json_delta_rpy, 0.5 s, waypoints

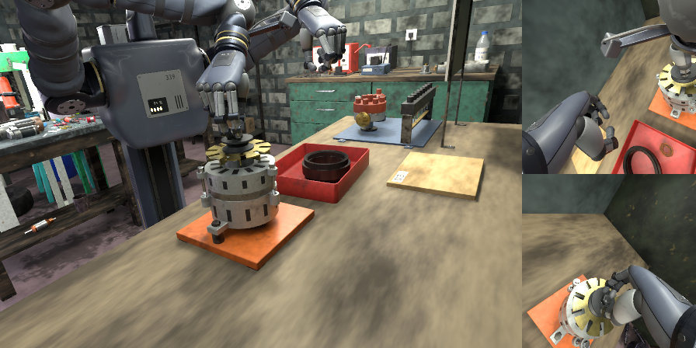R 517 -35 206, 1 0 -100, 57 -82 0, 21, tips 13 27 125, 24 64 125, 6 62 125, -10 43 56, -22 41 51. L 513 185 273, 1 0 -100, -97 25 -1, 7, tips 18 -32 107, 18 -63 108, 6 -43 74, -10 -40 66, -21 -39 60. Camera 1002 -344 345, -75 55 -37, 62 78 -9

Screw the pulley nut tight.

{"right": {"position": {"x": -0.5, "y": 0.1, "z": 0.0}, "rotation": {"roll": -0.3, "pitch": 0.5, "yaw": 6.7}, "grip": 0.29, "thumb": {"thumb_x": 2.0, "thumb_y": -2.7, "thumb_z": 0.0}, "index": {"index_x": -0.4, "index_y": 4.1, "index_z": 0.0}, "middle": {"middle_x": 0.0, "middle_y": 6.3, "middle_z": 0.0}, "ring": {"ring_x": 0.1, "ring_y": -2.6, "ring_z": 8.7}, "little": {"little_x": 0.2, "little_y": -1.7, "little_z": 5.8}}, "left": {"position": {"x": -0.2, "y": -0.7, "z": 0.3}, "grip": 0.06, "thumb": {"thumb_x": -0.1, "thumb_y": -0.1, "thumb_z": 0.0}, "index": {"index_x": -0.2, "index_y": 1.2, "index_z": 0.8}, "middle": {"middle_x": 0.0, "middle_y": -0.1, "middle_z": 0.2}, "ring": {"ring_x": -0.1, "ring_y": 0.0, "ring_z": 0.1}, "little": {"little_x": 0.6, "little_y": 0.0, "little_z": -0.6}}}
